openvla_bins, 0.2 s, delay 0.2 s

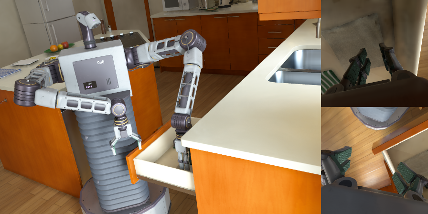R -163 210 1571, 14 91 39, 97 -21 12, 112. L 127 275 1556, 14 91 39, -49 41 -77, 36. Camera 1546, -14 -91 -39

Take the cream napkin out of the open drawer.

128 128 128 128 128 128 255 129 133 131 128 128 128 82
